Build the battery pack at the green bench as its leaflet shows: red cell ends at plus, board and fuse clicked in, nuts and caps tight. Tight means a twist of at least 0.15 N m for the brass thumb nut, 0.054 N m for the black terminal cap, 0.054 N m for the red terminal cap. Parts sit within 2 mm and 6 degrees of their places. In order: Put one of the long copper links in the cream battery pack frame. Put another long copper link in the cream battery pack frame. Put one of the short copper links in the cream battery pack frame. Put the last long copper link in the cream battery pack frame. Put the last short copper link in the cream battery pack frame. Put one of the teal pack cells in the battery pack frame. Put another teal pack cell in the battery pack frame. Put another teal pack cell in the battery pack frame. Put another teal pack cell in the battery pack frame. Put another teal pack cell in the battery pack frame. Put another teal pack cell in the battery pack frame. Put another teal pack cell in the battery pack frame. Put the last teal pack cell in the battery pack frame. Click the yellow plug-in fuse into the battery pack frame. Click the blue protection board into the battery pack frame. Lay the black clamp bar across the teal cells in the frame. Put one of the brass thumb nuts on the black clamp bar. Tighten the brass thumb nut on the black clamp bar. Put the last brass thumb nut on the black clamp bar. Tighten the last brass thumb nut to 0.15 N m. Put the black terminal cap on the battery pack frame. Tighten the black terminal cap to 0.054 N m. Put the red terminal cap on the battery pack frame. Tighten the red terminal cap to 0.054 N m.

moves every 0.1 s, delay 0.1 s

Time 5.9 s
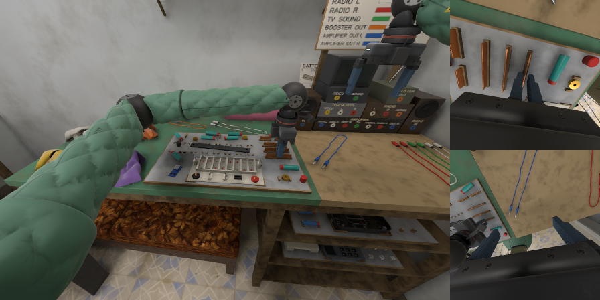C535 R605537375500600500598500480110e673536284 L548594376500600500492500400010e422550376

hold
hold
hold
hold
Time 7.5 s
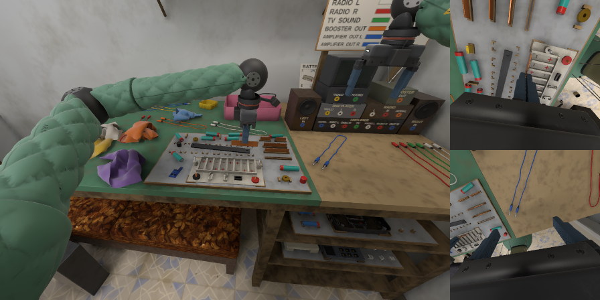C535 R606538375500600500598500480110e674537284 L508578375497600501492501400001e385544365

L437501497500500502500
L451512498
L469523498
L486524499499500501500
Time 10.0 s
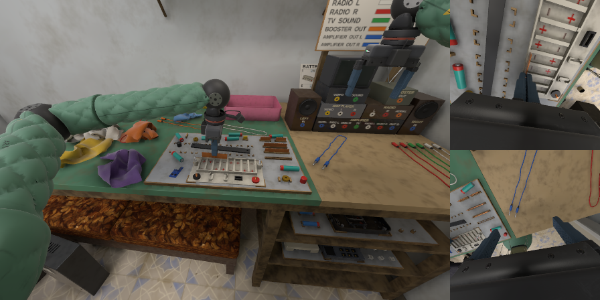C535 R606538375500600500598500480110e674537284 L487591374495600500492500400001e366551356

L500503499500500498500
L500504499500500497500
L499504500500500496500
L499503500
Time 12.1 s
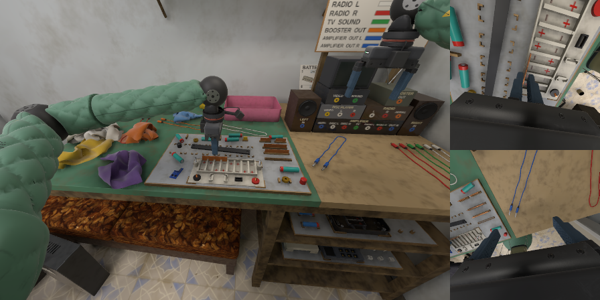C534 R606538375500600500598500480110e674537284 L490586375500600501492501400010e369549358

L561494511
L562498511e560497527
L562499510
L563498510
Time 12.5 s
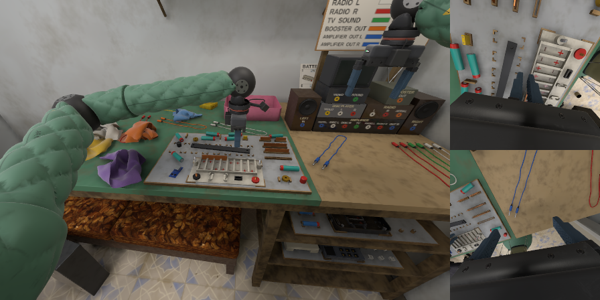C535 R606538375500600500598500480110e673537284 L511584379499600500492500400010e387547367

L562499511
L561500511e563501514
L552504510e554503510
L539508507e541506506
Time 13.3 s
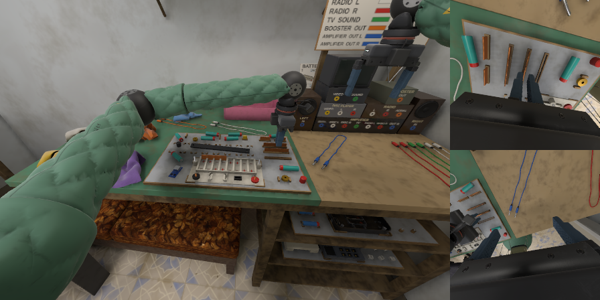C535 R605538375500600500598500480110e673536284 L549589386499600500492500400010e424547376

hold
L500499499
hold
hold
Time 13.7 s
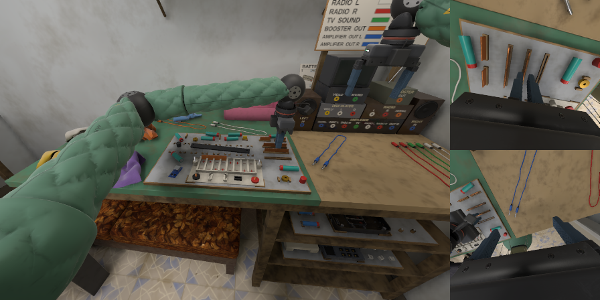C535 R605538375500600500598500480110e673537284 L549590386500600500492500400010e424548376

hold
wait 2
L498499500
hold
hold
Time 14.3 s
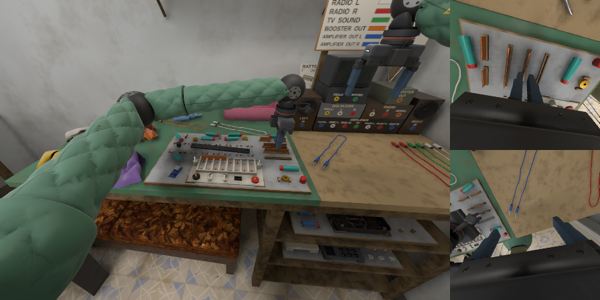C535 R605538375500600500598500480110e673536284 L549590386500600500492500400010e424548376

L499498499
hold
L499499499
L499504499
L498509500
L498510500
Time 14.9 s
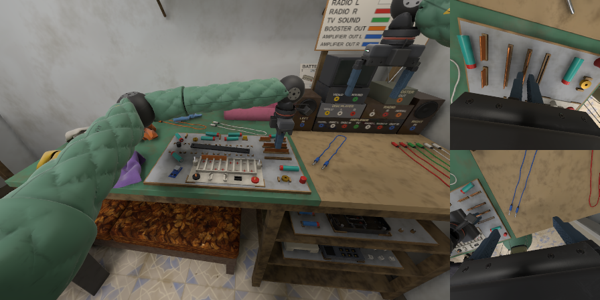C535 R605538375500600500598500480110e673536284 L548592386500600500492500400010e423549376

L499507499
L499504499
hold
L499499499
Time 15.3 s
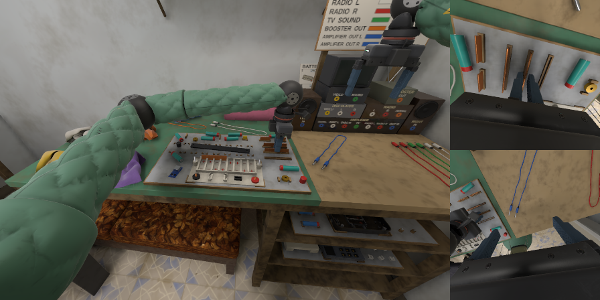C535 R605538375500600500598500480110e673536284 L548595386500600500492500400010e423551376

L499498499500500500490
hold
hold
hold
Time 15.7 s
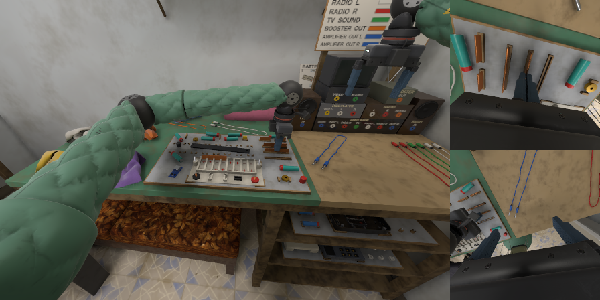C535 R605538375500600500598500480110e673536284 L548595386500600500492500400001e423551376

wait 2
L499491499
L499482499
L498470498
L493463496e499484499
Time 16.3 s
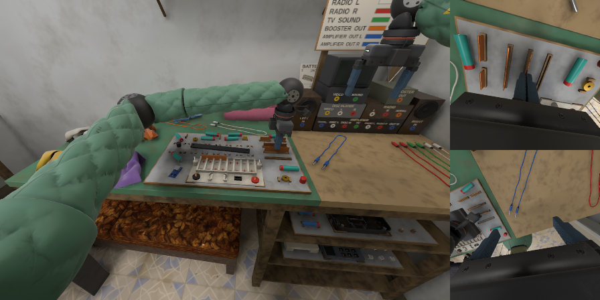C535 R605538375500600500598500480110e673536284 L548590386500600500492500400001e423548376

L476468490e483486497
L457477484500500501500e467493495
L445489480500500502500e455499492
R498498499 L444495479500500502500
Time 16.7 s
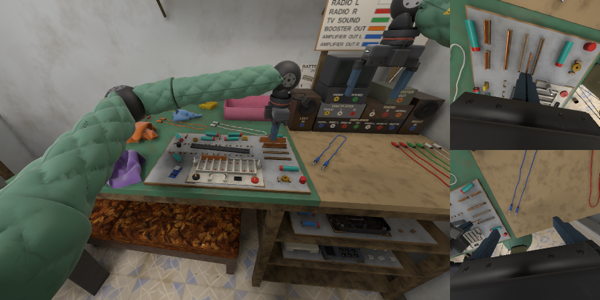C535 R605539375500600500598500480110e673537284 L539580382499600501492501400001e414543374

L444500478500500503500
L448502479
L462514485499500502500
L477524491
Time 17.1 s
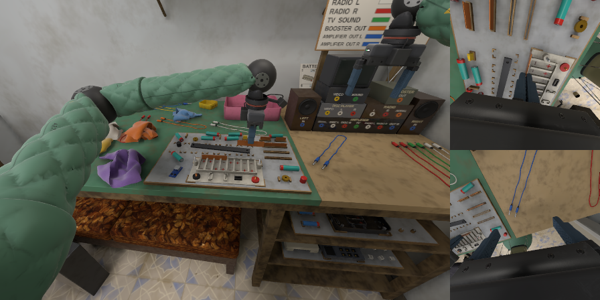C535 R606538375500600500598500480110e674537284 L515579373496600501492501400001e391544368

L491524496
L497517498e498508500
L499508499e503505501
Le503503501
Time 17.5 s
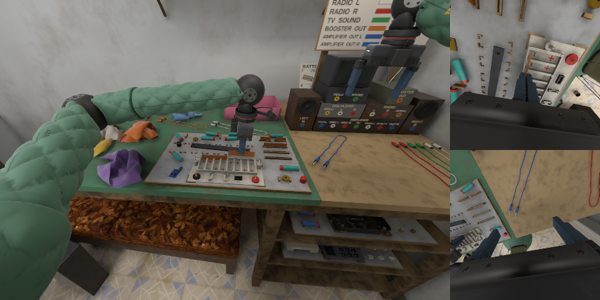C535 R606538375500600500598500480110e674537283 L511589372495600500492500400001e389548367

L499500499
hold
L499499500
hold
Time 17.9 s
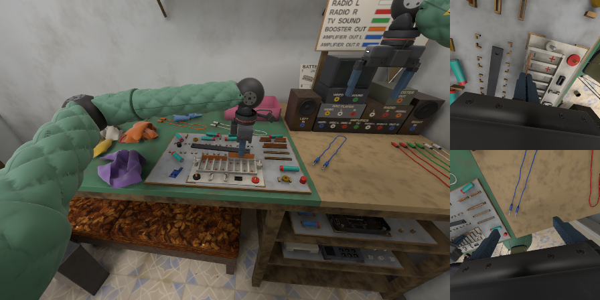C535 R606538375500600500598500480110e674537284 L511590372495600500492500400001e389548368

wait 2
L499499499
L499501500
L499502500
L500502499
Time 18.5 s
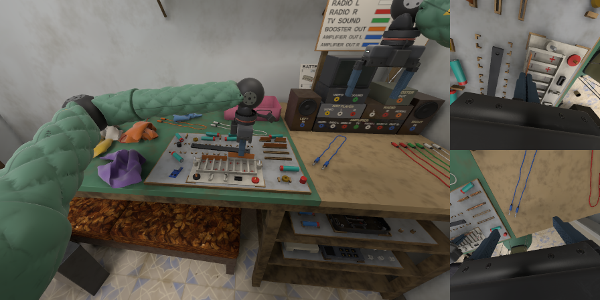C535 R606538375500600500598500480110e674537284 L511590372495600500492500400001e389549368

L500501499
L500501499
L500501499500500499500
L500503499500500498500
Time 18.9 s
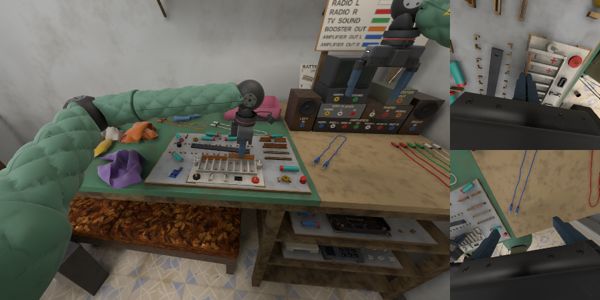C535 R606538375500600500598500480110e674537284 L512591372495600500492500400001e389550368

L499504500500500496500
L498505500500500496500
L498503500
L499501500
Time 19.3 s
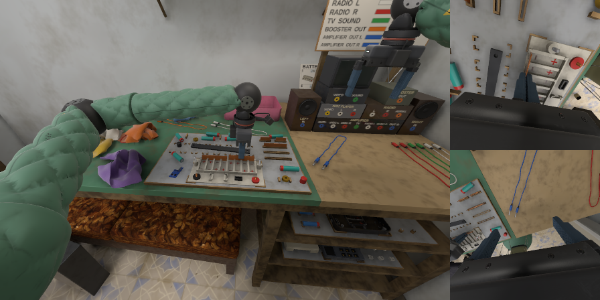C535 R606538375500600500598500480110e674537284 L512594372499600500492500400001e387552367

hold
L499499499
hold
hold
L499499499500500499514
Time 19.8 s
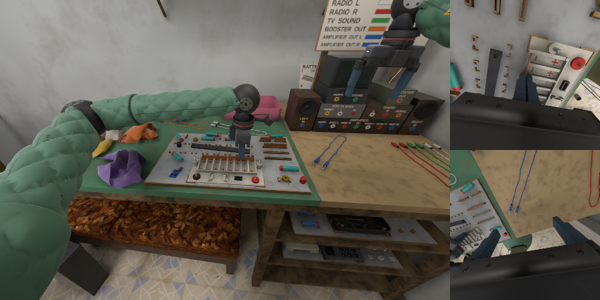C535 R606538375500600500598500480110e674537284 L512594372500600500492500400001e387552367

L499499499500500499509
hold
hold
hold
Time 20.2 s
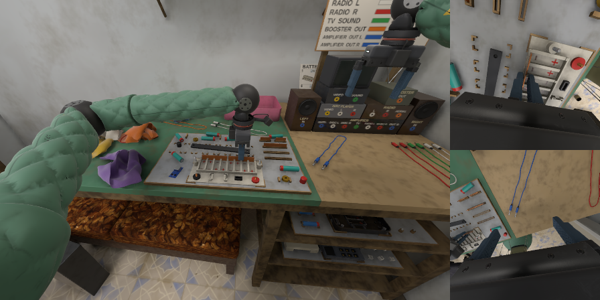C535 R606538375500600500598500480110e674537284 L512594372500600500492500400010e386552367

hold
L499496499
L499492499
L500485500
L501475502
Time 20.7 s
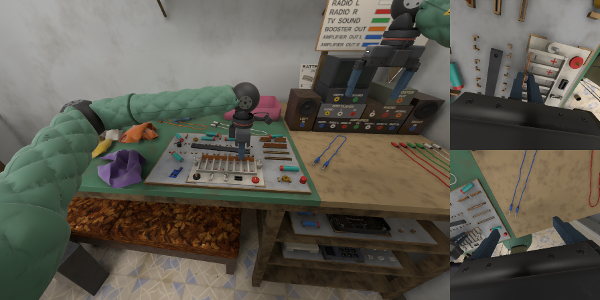C535 R606538375500600500598500480110e674537284 L512591372500600500492500400010e387551367

L510474512
L524482528
L534492542e539496513
L539497548e546498514
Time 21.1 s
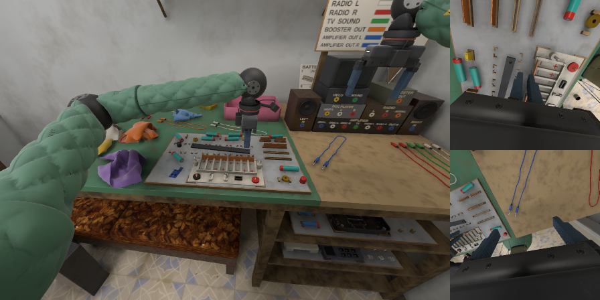C535 R606538375500600500598500480110e674537284 L519584380500600500492500400010e393548369

L540498549e549498513
L539498548
L534502543
L528506535
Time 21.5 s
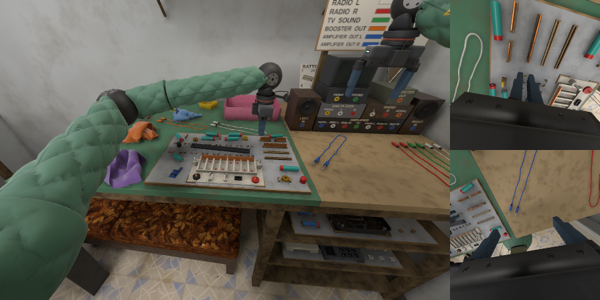C535 R605538375500600500598500480110e673537283 L537584403500600499492499400010e415546374

L519511523
L507514510
L500512502
L498506499
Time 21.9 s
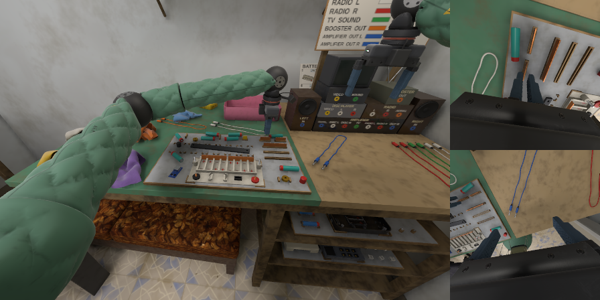C535 R605538375500600500598500480110e673536283 L542589409500600500492500400010e420549375

L499501499
hold
hold
hold
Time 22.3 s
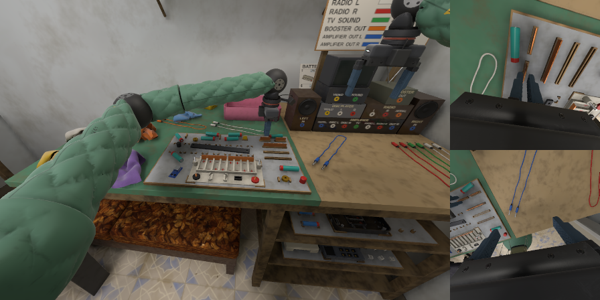C535 R605538375500600500598500480110e673537283 L542590409500600500492500400010e420549375

hold
L498505499
L498510499
L498511500e505507501
L499507500
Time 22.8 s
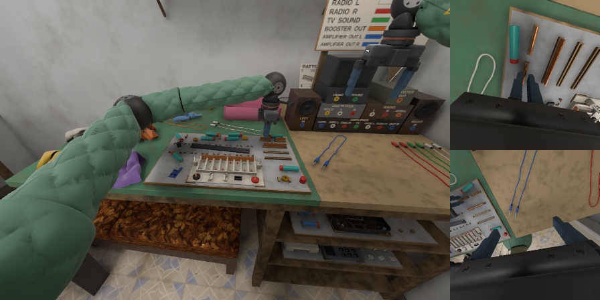C535 R605538375500600500598500480110e673537283 L542593409500600500492500400010e420551376

L499503499
hold
hold
L499498499500500500490
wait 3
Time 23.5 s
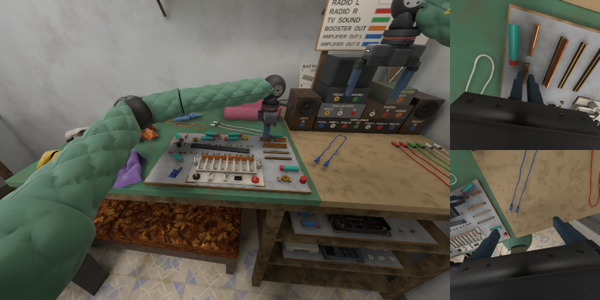C535 R605538375500600500598500480110e673536283 L542595409500600500492500400010e420551375

hold
hold
hold
hold
hold
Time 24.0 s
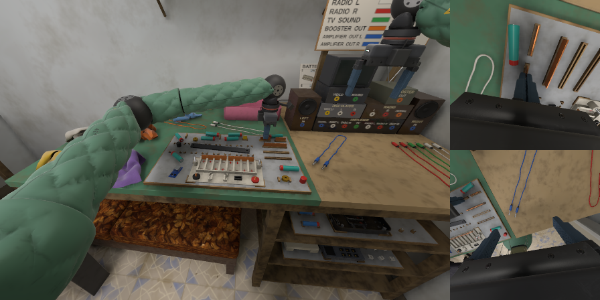C535 R605538375500600500598500480110e673537283 L542595409500600500492500400001e420551375

hold
L499489500
L498478499
L494464494
L486459487500500501500e494482498
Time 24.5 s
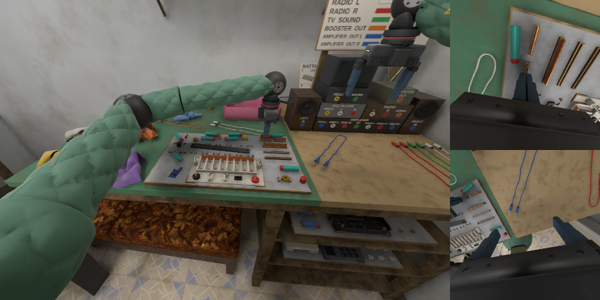C535 R605538375500600500598500480110e673536283 L541589409500600500492500400001e419548375

L469468475e475485495
L454484463500501502500
L446496458500500503500
L445498456500500503500
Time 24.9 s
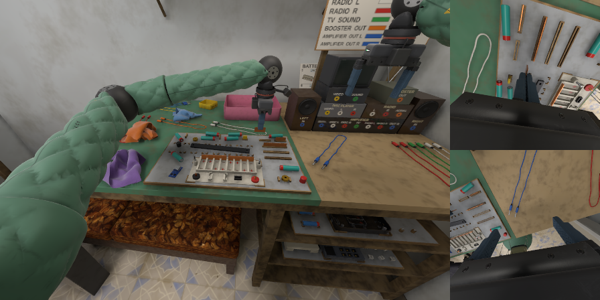C535 R605538375500600500598500480110e673536284 L527578397498600501492501400001e403543372

L447500456
L447499456499500502500e451503483
L445499455499500503500e454501481
L445499455499500504500e453501479
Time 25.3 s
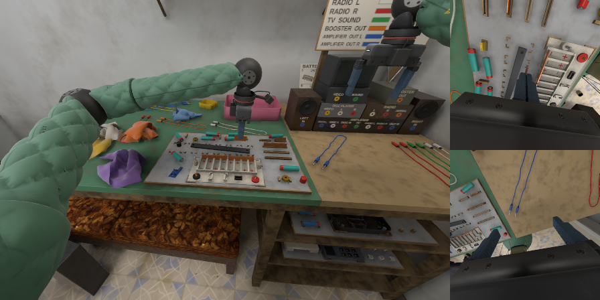C535 R606538375500600500598500480110e674537283 L508579382496600501492501400001e387544366

L445500455e453503476
L448502457499500503500
L458512466
L471523477500500502500
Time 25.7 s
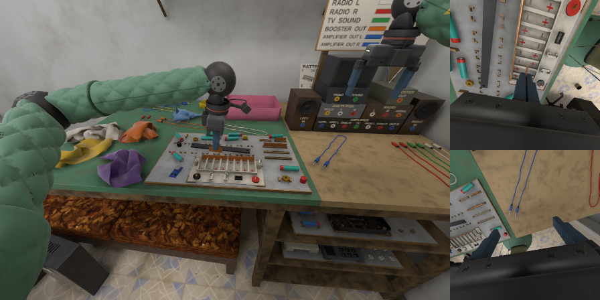C535 R606538375500600500598500480110e674537284 L484579362491600502492501400001e363544354

L486525488
L495520495
L499511498
hold
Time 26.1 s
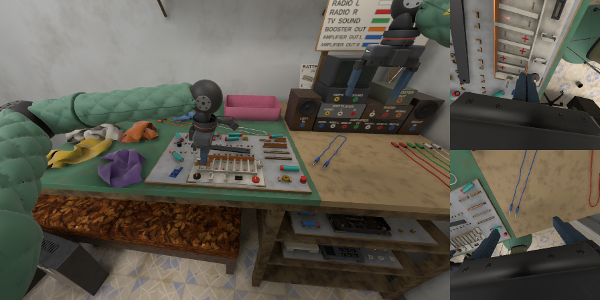C535 R606538375500600500598500480110e674537284 L479588358490599502492501400001e360548352

L500499499
L500499499
hold
hold
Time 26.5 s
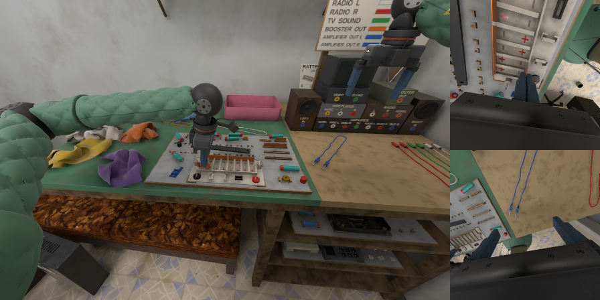C535 R606538375500600500598500480110e674537284 L479590357490599501492501400001e360549352

hold
hold
hold
L500499499
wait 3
L500499499
L501500499
L501501499
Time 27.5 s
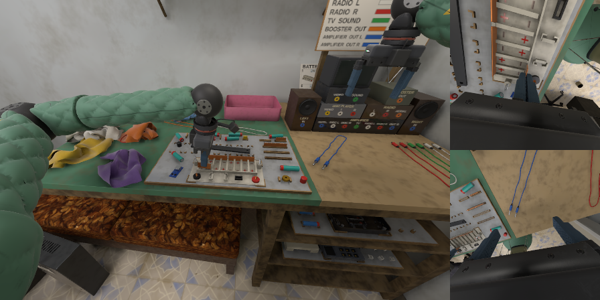C535 R606538375500600500598500480110e674537284 L479590357490599501492501400001e360549352

L500502499
L500502499
L501501499500499499500
L500501499499499497500
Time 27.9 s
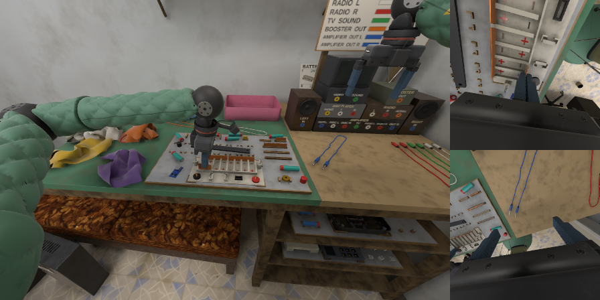C535 R606538375500600500598500480110e674537284 L480591357490600501493501400001e360550352

L500503499499500495500
L499505499500500494500
L499505499500500493500
L499503498500500495500
